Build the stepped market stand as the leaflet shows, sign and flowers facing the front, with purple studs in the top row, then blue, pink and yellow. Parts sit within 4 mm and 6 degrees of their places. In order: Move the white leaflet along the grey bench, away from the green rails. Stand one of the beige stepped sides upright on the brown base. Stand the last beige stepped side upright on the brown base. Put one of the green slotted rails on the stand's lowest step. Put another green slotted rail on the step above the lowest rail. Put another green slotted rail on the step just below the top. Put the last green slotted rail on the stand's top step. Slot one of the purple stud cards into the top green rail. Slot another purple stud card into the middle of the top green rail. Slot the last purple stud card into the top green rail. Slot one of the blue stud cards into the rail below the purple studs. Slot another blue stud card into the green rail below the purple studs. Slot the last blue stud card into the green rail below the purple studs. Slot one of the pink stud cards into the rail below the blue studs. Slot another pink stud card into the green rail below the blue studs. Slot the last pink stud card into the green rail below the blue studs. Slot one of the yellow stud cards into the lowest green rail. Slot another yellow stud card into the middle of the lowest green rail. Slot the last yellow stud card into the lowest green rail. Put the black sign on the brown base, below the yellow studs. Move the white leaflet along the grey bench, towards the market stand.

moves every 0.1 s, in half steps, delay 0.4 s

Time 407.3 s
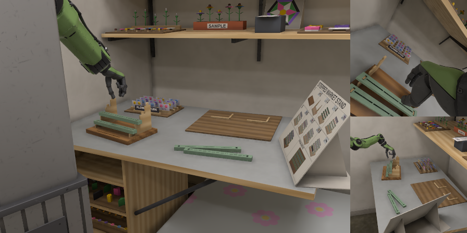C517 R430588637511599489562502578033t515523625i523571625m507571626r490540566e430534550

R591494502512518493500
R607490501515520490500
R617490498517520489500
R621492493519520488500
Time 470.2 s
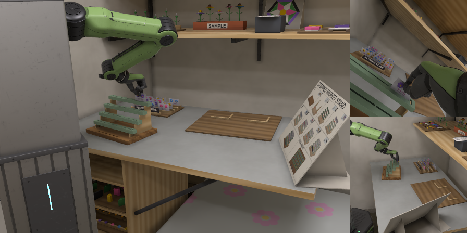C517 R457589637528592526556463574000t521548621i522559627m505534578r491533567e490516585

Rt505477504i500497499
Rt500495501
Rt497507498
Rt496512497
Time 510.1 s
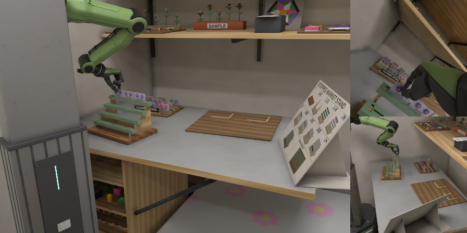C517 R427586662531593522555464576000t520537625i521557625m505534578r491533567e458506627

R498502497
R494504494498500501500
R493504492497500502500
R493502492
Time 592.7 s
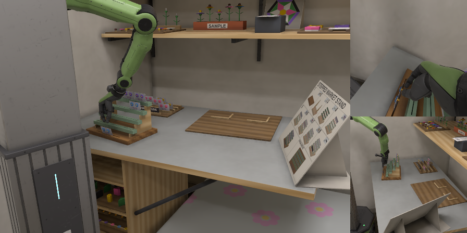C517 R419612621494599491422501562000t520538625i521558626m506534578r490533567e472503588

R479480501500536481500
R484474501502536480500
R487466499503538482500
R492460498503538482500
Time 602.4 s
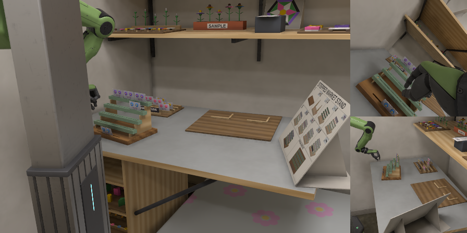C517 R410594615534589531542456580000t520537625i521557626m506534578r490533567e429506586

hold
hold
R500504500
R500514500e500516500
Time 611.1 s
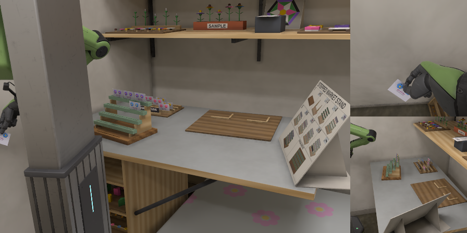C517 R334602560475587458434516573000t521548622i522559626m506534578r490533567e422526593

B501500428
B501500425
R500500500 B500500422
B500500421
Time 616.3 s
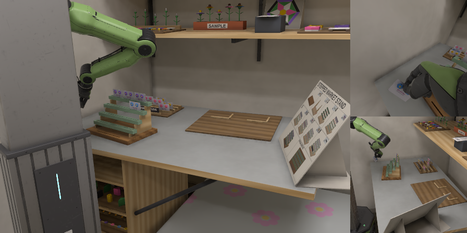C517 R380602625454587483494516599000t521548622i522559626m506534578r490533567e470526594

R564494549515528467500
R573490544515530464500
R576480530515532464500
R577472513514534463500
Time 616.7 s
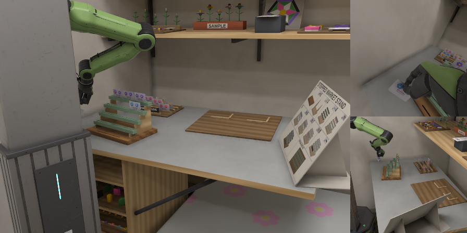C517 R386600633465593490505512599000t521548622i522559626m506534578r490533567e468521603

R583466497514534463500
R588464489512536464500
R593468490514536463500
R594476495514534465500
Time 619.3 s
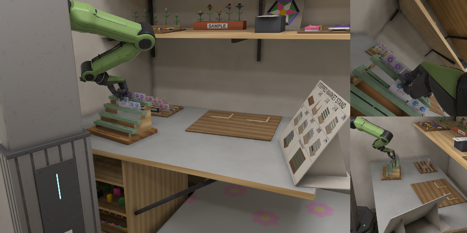C517 R435593642533593513558468575000t521548622i522559626m506534578r490533567e468521603

hold
R499500498500500500500
hold
hold
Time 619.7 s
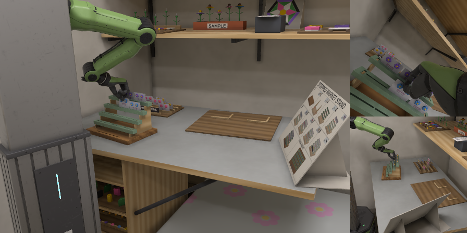C517 R436594642528594518560468573000t521548622i522559626m506534578r490533567e468515607

R500506500
R500512500e499510503
R500512500e500512500
hold
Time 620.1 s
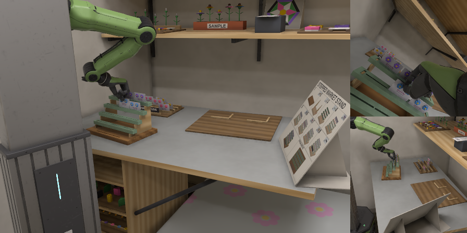C517 R436594642528594518560468573000t521548622i522559626m506534578r490533567e468515607

hold
hold
Rt501492503i498497499
Rt502479505i498495499
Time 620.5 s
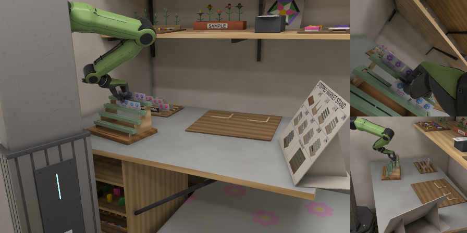C517 R436596642528594518560468573000t521548621i522559626m506534578r490533567e468517607

Rt503472506i498493499
Rt503472504i498495499
Rt499496501i500501500
Rt497511498i501503500
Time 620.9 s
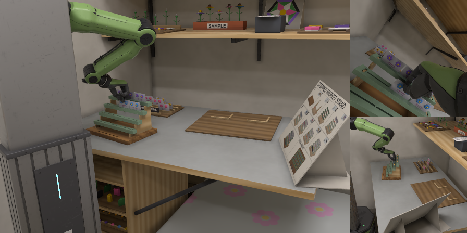C517 R436596642528594518560468573000t521545622i521559626m506534578r490533567e468517607

Rt496517498i501504501
Rt498512498
hold
hold
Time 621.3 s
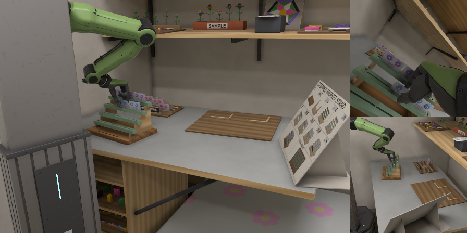C517 R436596642528594518560468573008t523521628i520554625m506534578r490533567e468517607

hold
hold
R499494498502500499500
R500490500503500498500
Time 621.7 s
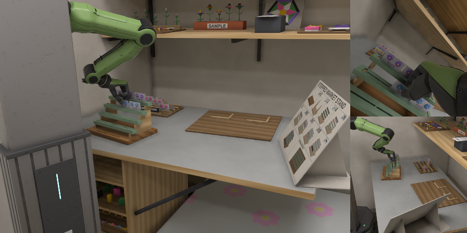C517 R436596642528594518560468573000t521536625i521557626m506534578r490533567e468517607

R502488503505500497500
R505490508505500497500
R505494508502500496500
R505498508502500496500
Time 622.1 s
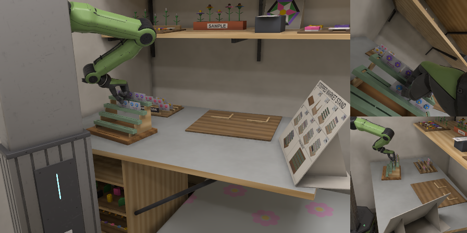C517 R436596642528594519560468573000t521536625i521557626m506534578r490533567e468517607

hold
hold
R497502495498500501500
R494504490497500502500
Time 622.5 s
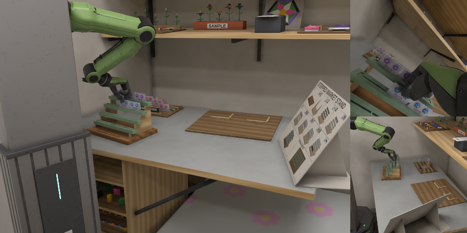C517 R438594643531593521559464572000t521536625i521557626m506534578r490533567e467515609

R492504491498500504500
R494504494
R497502495498500501500
R497500495
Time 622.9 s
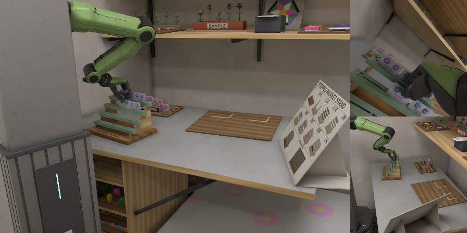C517 R438594643530593520559465572000t521536625i521557626m506534578r490533567e467515609

hold
hold
R497494499502500499500
R496486498503500498500
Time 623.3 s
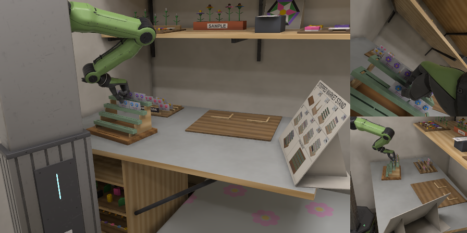C517 R436595642529594519560467573000t521536625i521557626m506534578r490533567e467516608

R497480495505500497500
R494474494505500497500
R483468499510500501500
R474462507516500506500
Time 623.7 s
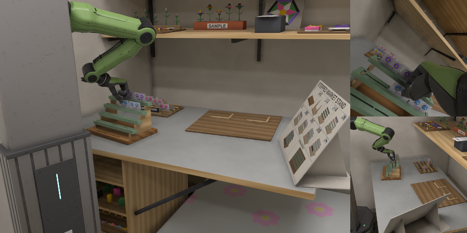C517 R436594641529594520560466573000t521536625i521557626m506534578r490533567e467516608

R461456527521502515500
R451454550526506519500
R456458576528510518500
R467464597526512514500
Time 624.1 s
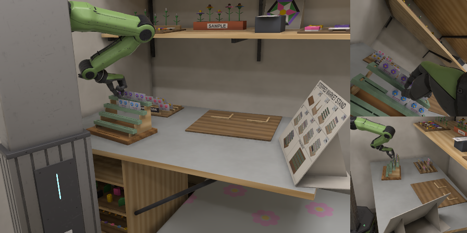C517 R433588641529592525560462570000t521536625i521557626m506534578r490533567e466513611

R478472611520512509500
R490478618512512504500
R499486621506512501500
R507490623497510499500
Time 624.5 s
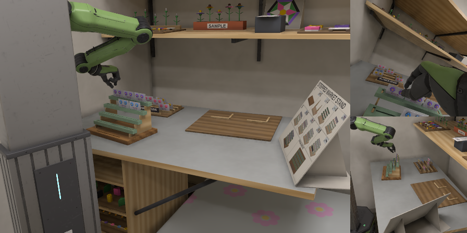C517 R424578655519589541569458559000t521536625i521557626m506534578r490533567e464515614

R512496623490506499500
R513504622484502501500
R512516620478498502500
R511526614473490503500
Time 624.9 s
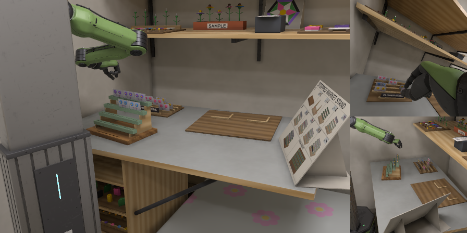C517 R422574681521587545575457549000t521536625i521557626m506534578r490533567e459528614

R508536606472482501500
R507544597472476501500
R508550587478470500500
R514554579485466498500
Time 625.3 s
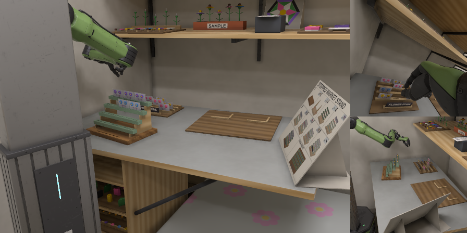C517 R424576707520593531576466554000t521536625i521557626m506534578r490533567e445541620

R535554566494468494500
R555548553505470492500
R574534538514476491500
R582518524519484493500
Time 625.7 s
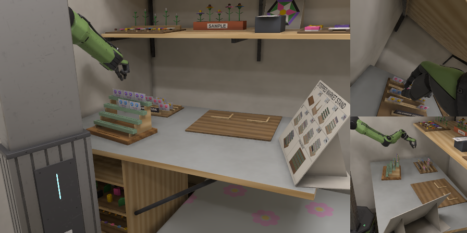C517 R425586727515598515565479573000t521536625i521557626m506534578r490533567e428545629

R570504513518490495500
R549498507514494496500
R527496502
R509498499
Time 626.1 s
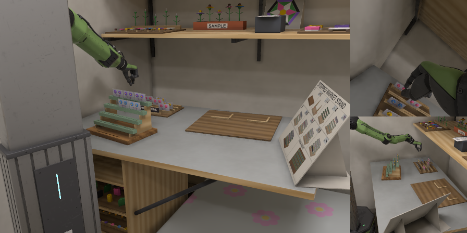C517 R437595738517596521548473583000t521536625i521557626m506534578r490533567e422542634

hold
hold
R502502499
R500514500e502516499
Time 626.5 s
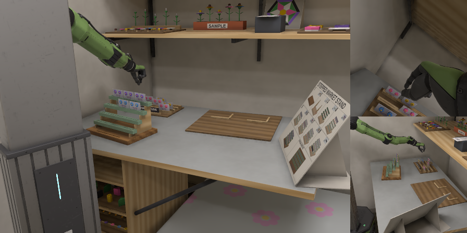C517 R446595740517594530544466583000t521536625i521557626m506534578r490533567e426540633

R498532501e502534499
R498548501e498546501
R499552503e495544503
R500554500e494544502
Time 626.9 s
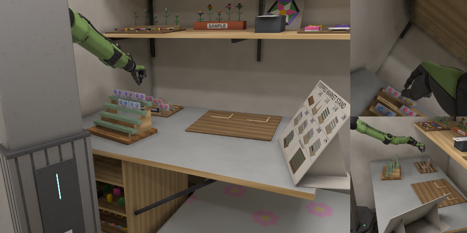C517 R446595740517594530544466583000t521536625i521557626m506534578r490533567e427540633

R499550498e497544499
R497546499502500499500e500544500
R498540501e502544499
R500530500e508542497
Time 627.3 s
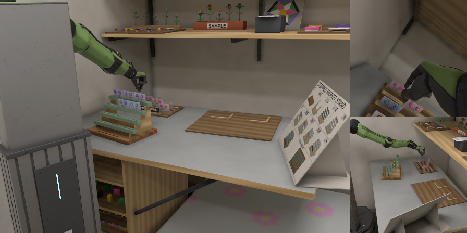C517 R446606740517594529544466583000t521536625i521557626m506534578r490533567e426549633

R500514500e506524498
hold
hold
hold
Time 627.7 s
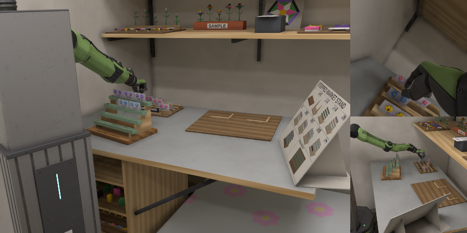C517 R446615740517594530544466583000t521536625i521557626m506534578r490533567e426559633

hold
R500512500498500501500
R500522500498500504500
R499522498498500504500
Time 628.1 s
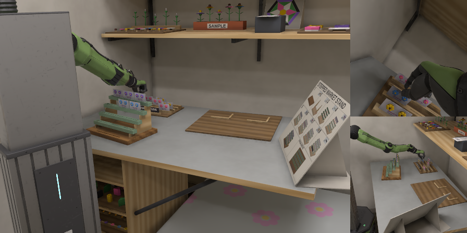C517 R446616740518594530544465583000t521536625i521557626m506534578r490533567e427562633

R499516498
R501510497
R498506497501500502500
hold
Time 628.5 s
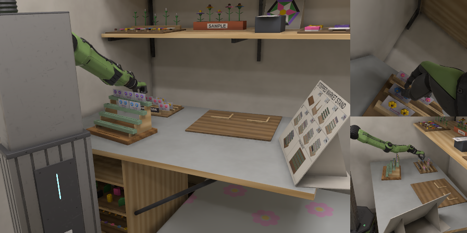C517 R446619740516594529545467583000t521536625i521557626m506534578r490533567e425562634

R500500500500500500500
hold
hold
Rt500510497
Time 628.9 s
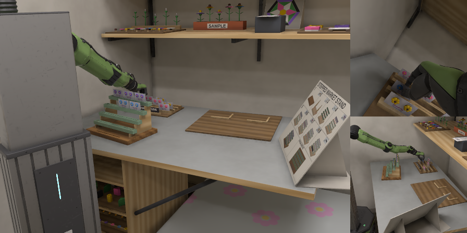C517 R446622739515595529545468583000t521536625i521557626m506534578r490533567e424562634

hold
hold
Rt501506497
Rt501508496i501498499
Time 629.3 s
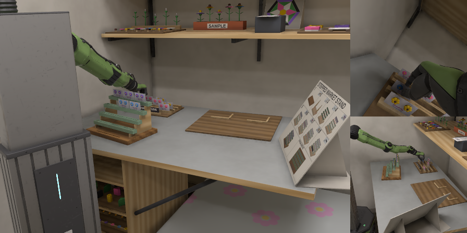C517 R446622739515595529545468583000t521537625i521557626m506534578r490533567e423562634

Rt501509496
Rt501508496
Ri500495498
Rt501506497i500493497
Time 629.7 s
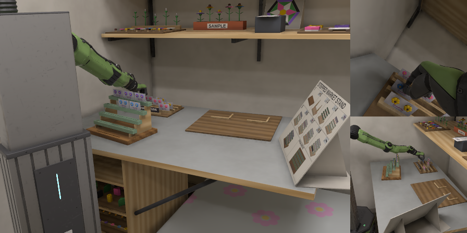C517 R446622739515595529545468583000t521545622i521558626m506534578r490533567e423562634

hold
hold
Rt499498501i498498500
R499498498t498497502i497495499
R499490498e502490499
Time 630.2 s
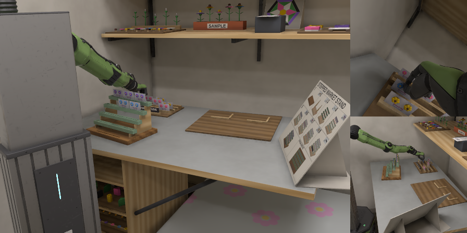C517 R446622739515595529545468583000t522548621i522559626m506534578r490533567e423562634

R500474500i498495499e498472501
R500458500t500502500i500495499e502462499
R501450497t501505499e507460496
R501448497e507458496
